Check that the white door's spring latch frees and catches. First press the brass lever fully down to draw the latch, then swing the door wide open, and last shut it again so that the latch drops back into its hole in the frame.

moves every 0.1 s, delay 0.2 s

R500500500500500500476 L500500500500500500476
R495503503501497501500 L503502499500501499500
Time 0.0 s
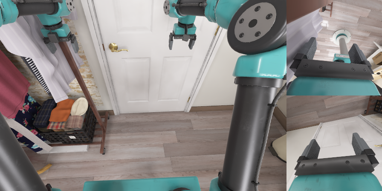C550 R551600416500600500400500496094 L413593396500600500600500504094

R487508508504492504500 L507506498500503499500
R479512513506488506500 L511509496499505498500
R476513515507486506500 L513510495499505497500
R473514516508485506500 L514511495500505497500
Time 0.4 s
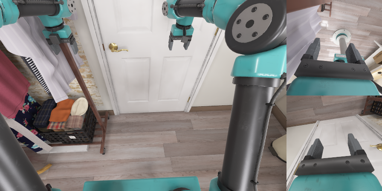C550 R547603418496600503401497488070 L415595396501600500600499501070

R473514516508485507500 L514511494500506497500
R472514516509485507500 L514511494499506497500
R473513515510486506500 L514511494499505497500
R472512515511486505500 L514511494500505497500
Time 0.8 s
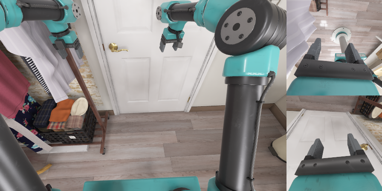C550 R535609425485598513407490466070 L421600393506600499600494492070

R473512515511486505500 L513510494500506498500
R473512515511486505500 L513510493499506498500
R474511515512487504500 L514510492499505497500
R473511515513487503500 L513511492500505497500
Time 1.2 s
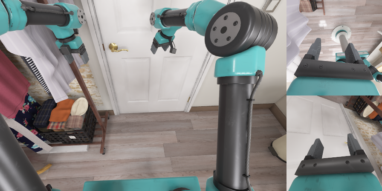C550 R523614432473593524417490444070 L427605390509600497598491484070

R474510514513487503500 L513510492500505497500
R475509514513488503500 L513510491499505497500
R475509514514489502500 L513510491499505497500
R474509514515489501500 L513510491500505497500
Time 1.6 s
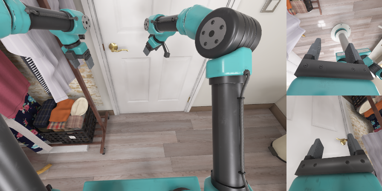C550 R511619438463586534431498428070 L433609387513599496596486477070

R476509513515490501500 L512509491500505497500
R477508513516491500500 L512510490500505497500
R478509513516491499500 L512510490500504497500
R478508513516491499500 L512509490499504497500
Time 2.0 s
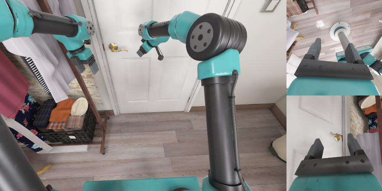C550 R500623444455576546443515419070 L438614383517598494593482469070

R479509512516492498500 L512509490499505498500
R480507511517494497500 L511510489500505498500
R481508511517495496500 L512510488500504497500
R483508511517495495500 L511509488500504497500
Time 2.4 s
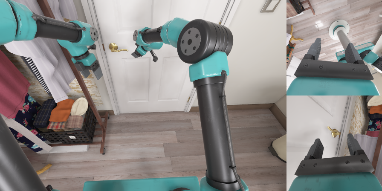C550 R491627450450565557454536419070 L444618378520598492590478463070

R485508510517496494500 L511509489499505497500
R486507508517497494500 L511508489499504497500
R487508507516498493500 L510508489500504498500
R489508507515499492500 L509508488500504498500
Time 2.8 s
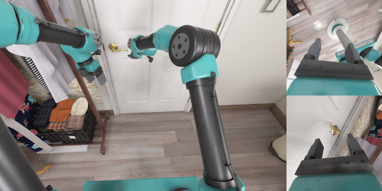C550 R483630454450552569464560429070 L449622373524597490587474457070

R491508507515500491500 L510509487500504497500
R492508506515501490500 L510508487500504497500
R493509505515501489500 L510508487500504498500
R494509505515502489500 L510508487500504498500
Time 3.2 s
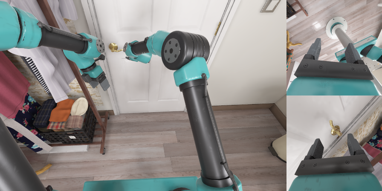C550 R479634457455541579473579444070 L453626368527596489583471452070

R495509503514503489500 L509508487500504498500
R496508502511503489500 L507507487499503498500
R498506501508502491500 L506505491500502498500
R499504500505502494500 L504503494500502499500
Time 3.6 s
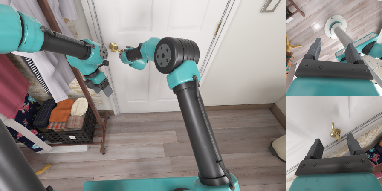C550 R476638459464530588486592464070 L457629362529595487579469447070

R500502500
R500500500501500500500
hold
hold
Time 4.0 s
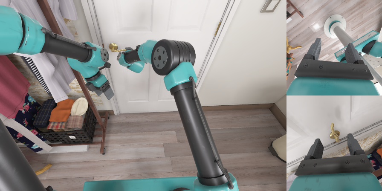C550 R476639459468526591492595470070 L459630360530594486577467446070

L500501500
R497501507501500500462
R491504522503500500500 L500500500
R487508533504500500500
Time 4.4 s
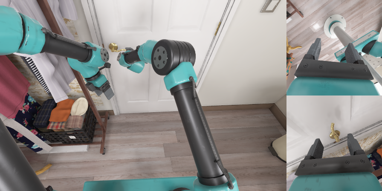C550 R476639459467526591492595470070 L459631360530594486577467446070

R485508537504500500500
R486506535504500500500
R488505527504499500500
R492503517503499500500
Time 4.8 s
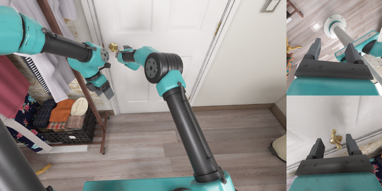C550 R471642472468521592492597475062 L459631360530594486577467446070

hold
hold
R500499500
R500500501500500500468
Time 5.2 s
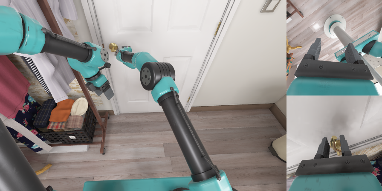C550 R467643480467518593493597479032 L459631360530594486577467446070

hold
R500500500
hold
hold
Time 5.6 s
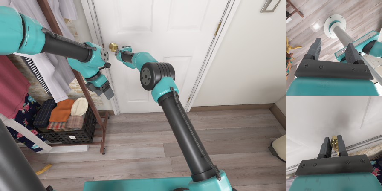C550 R467643480467518593493597479018 L459631360530594486577467446070

hold
hold
hold
R500505500499501503500
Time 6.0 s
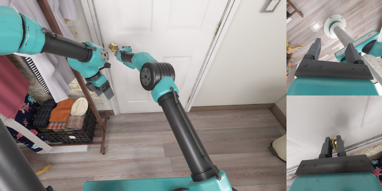C550 R467643480467517593490597478016 L459631360530594486577467446070

R499510500496502510500
R499515500495502513500
R498517500494504515500
R497517500493505515500
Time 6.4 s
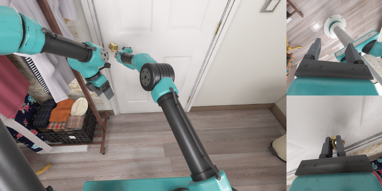C550 R467645480466516593478594475015 L459631360530594486577467446070

R496517500493504515500
R494516501493503515500
R493516501493504516500
R492514501493504515500
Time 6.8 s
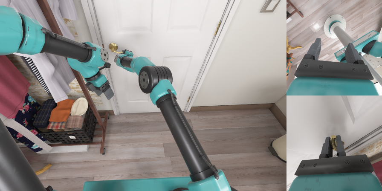C550 R466651480466516593455584469015 L458631360530594486577467446070

R492513501493503514500
R492511502494503512500
R492509502495502509500
R495505502497501505500
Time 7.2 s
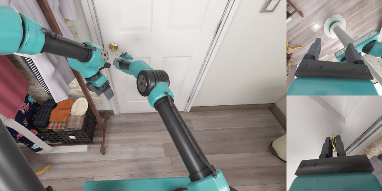C550 R463656479466516593435568465015 L458631360530594486577467446070

R497503502498501501500
hold
hold
R498502497499500500500
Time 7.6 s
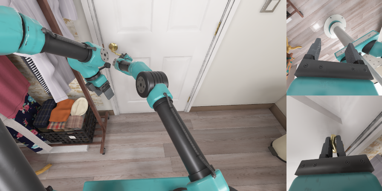C550 R462657479466516593431563464014 L459631360530594486577467446070

R499501490499498499500
R501500479500496497500
R504498471501494494500
R507495464503492490500
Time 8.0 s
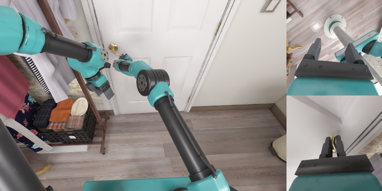C550 R463657476465516592432563463014 L459631360530594486577467446070

R510493462505491487500
R511491461507490486500
R511491463507490486500
R512491465508490485500
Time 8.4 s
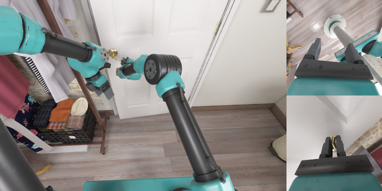C550 R468654460457517588447575460015 L459631360530594486577467446070

R512491464508490485500
R512491464508490486500
R512491465509489486500
R513491465510489486500
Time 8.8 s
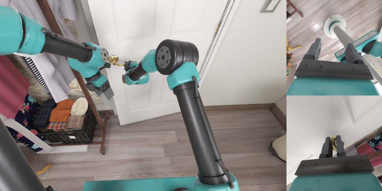C550 R474649444448518584470588463015 L459631360530594486577467446070

R513491464510489487500
R514493463509489489500
R516495460508489491500
R519498457505490494500
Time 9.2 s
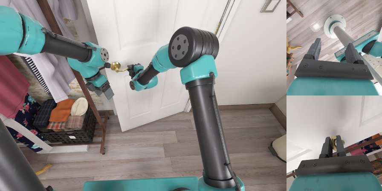C550 R480645430440518578490595471015 L459631360530594486577467446070

R522500454504489496500
R524500455503489496500
R525500456502489497500
R527500456502490497500
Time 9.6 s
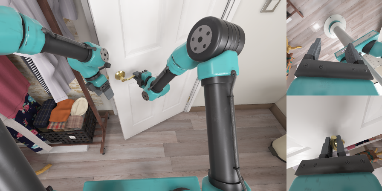C550 R490643411430517570499597476015 L459631360530594486577467446070

R528500456502490497500
R530500457502490497500
R530500459502490498500 L501500501500500499500
R528500464502492498500 L505502508498501494500
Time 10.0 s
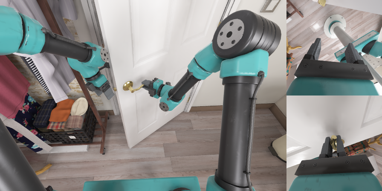C550 R505643390419517557504597477015 L459631360530594486577467446070

R524500469502493498500 L510505517496502488500
R517500477501495498500 L514507522496503484500
R511500483501496498500 L517506525496503482500
R504500490 L518506527496503481500
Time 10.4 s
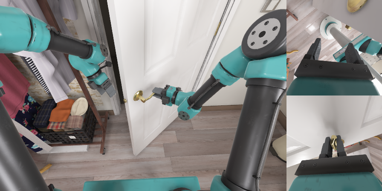C550 R518643376413517547507597478015 L462632365541589482571456446070

L518505527496502482500
R496500497 L518505527496502481500
L518504527497502481500
L517504527497502481500
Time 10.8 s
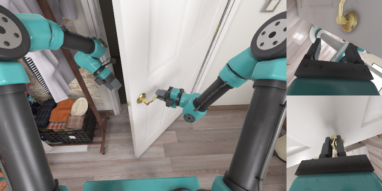C550 R521643374412517545507597478015 L469634375560576475556438446070

L516504525497503481500
L514505524496503481500
L513505523496503482500
L509504516497502486500
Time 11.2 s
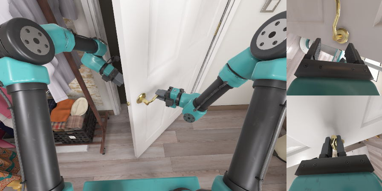C550 R521643374413517545508597478015 L477636388580551468531420448070

L506503509498502491500
L503501504
L501500501499500499500
hold
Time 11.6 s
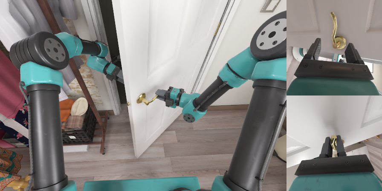C550 R521643374413517546508597478015 L481638394586535463514414451070

hold
L513505495500500500462
L527509491
L533511489
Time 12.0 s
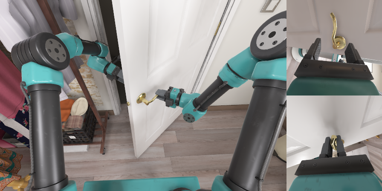C550 R521643374413517546508597478015 L481638394586534463513414451070

L532511489
L527509491
L519506494
L509503497
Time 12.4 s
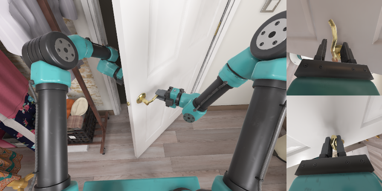C550 R521643374413517546508597478015 L496643390586534463513414452036

hold
hold
R496500496502498499517 L500500500500500500468
hold
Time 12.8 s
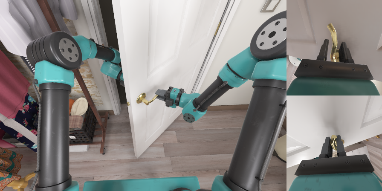C550 R521643374413517546508597478015 L499644388586534463513414451032

R497500497
hold
R501500500500500500500
hold
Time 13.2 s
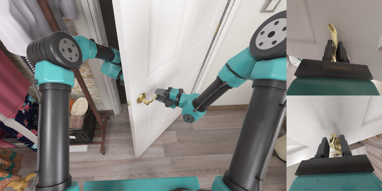C550 R520643373412517545509597479032 L499644389586534463513414451013

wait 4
L500497500
hold
hold
R515504505500503500508
R532508511499507499500
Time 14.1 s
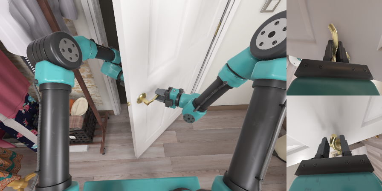C550 R520643373412517545509597479032 L499644388586534463514414452013

R544510513498509499500
R550511513498510499500
R553512511499511498500
R553512509499511498500 L500497499
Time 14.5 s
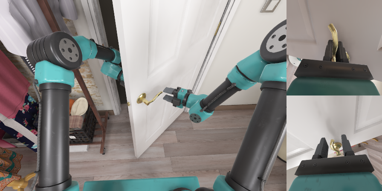C550 R532646377416519552508597477040 L499644388586534463514414452013

R553511506498511499500 L504497494500499500500
R553511504498511498500 L510497486
R553512501498510498500 L518497477499498500500
R553512498498510498500 L525497470499497500500
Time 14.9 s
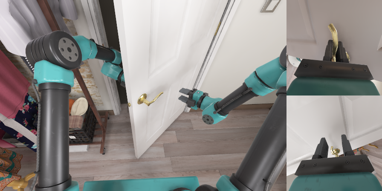C550 R559652381428522566505596473040 L501644387587534465514414452013

R554512496498511498500 L532497464498496500500
R553512494498511498500 L537497462498496500500
R554512491498510498500 L540497462498496501500
R553510489498510498500 L540497464498496501500
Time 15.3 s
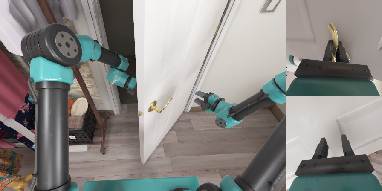C550 R579656380438526574504595470040 L511644375589534469517413454013

R552510487498510498500 L541496465498495500500
R551511484497510497500 L543496466498495500500
R551510481497510497500 L544496468498496500500
R551510479497510497500 L545496469498496500500
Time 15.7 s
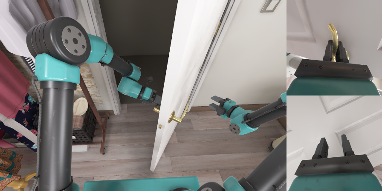C550 R606662375452530583502594466040 L532644357591535477523412457013

R549510478497510498500 L545496472498495500500
R549509475498510498500 L547496472498495500500
R547508473498510497500 L548496474497496500500
R547508471497510497500 L549496476497496500500
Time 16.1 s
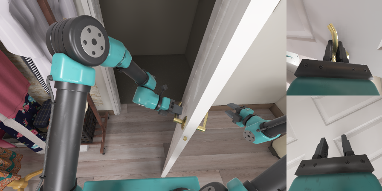C550 R628666365467536587500592462040 L552645344593535485527412461013

R545507470497509497500 L549496478498496500500
R543506468497509498500 L549496480498496500500
R542506465496509498500 L550496481498496499500
R541506464496509497500 L551495483498495499500
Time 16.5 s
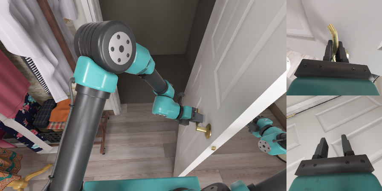C550 R648670352481540590498591459040 L575645334593535491530411466013

R540506462497510497500 L552495485498495499500
R537505461497509498500 L552495487498496499500
R536503460496509498500 L552495489498496500500
R535503458496509497500 L552495490499496500500
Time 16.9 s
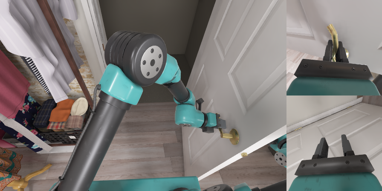C550 R666672336495545589495589455040 L598645327594535499533410471013

R533502456496509497500 L548495493499496499500
R530502457496509497500 L541495495498497499500
R524501463497507498500 L529495496499498499500
R519501470498506498500 L521495497499499499500
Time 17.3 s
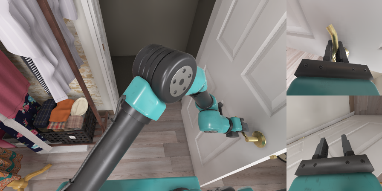C550 R682673317509550586492586450040 L620645323594535505535410474013

R510500484 L510495498499500499500
R503500495499501500500
hold
hold
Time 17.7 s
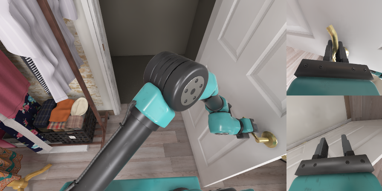C550 R688674307516552584490585449040 L628645323593535507536410476013

R492499515502497500460 L491495499500501499500
R484499531504494501500 L482495500500502499500
R477498541504492501500 L470495501500504499500
R473497545505491501500 L461495503500504500500
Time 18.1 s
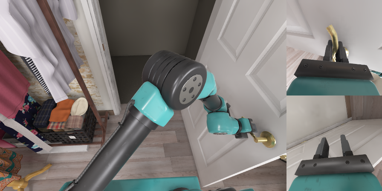C550 R686674311513551585491586450032 L626645323594535507535410476013

R469496547505490501500 L452495505501505500500
R467496546505490501500 L447495507501505500500
R466495544505490501500 L446495510501505499500
R465495543505490502500 L446495512501505499500
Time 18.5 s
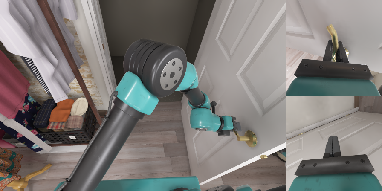C550 R675673329502546589496589454000 L610645324594535501534410473013

R463494541506490502500 L446495514501505500500
R461492539506490502500 L447496515501505500500
R459492538505490501500 L447496518501505499500
R458492536505490501500 L448496519501506499500
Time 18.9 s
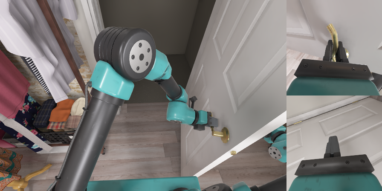C550 R658670350485537592500593462000 L584645330594535493531411467013

R457491534505490502500 L449496521501505500500
R457491532505490502500 L450496523501505500500
R455491531505490502500 L451496525501505500500
R454490528505490502500 L451496527501505500500
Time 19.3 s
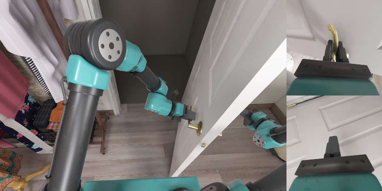C550 R641667364472531591503595468000 L564645338593534487528411464013

R453489526505489502500 L453496529501505499500
R451489525505489502500 L452496531502505499500
R450488523505490502500 L454496533502505499500
R450487521505490502500 L456497534501505500500
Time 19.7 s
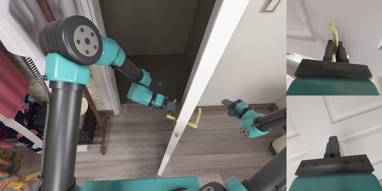C550 R621662377457524587505597476000 L543644349592534479524412460013

R449488518504490502500 L457497536501505500500
R449488516504490502500 L459497537502505499500
R448487514504490502500 L460497539502505499500
R447487511504490502500 L461497540502504500500
